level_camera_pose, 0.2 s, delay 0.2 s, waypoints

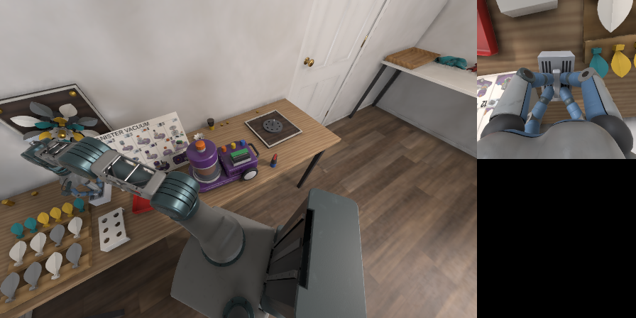R -695 695 361, 0 100 0, -92 0 38, 20, tips 0 -18 156, 20 0 157, 0 21 157, -18 0 157. Base. Head -69 52. Camera 785, 0 79 62, 100 0 0
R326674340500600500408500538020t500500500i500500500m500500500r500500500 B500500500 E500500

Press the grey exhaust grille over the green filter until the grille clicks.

R334648338500600500407500537006t500512494i480500489m500481490r519500489
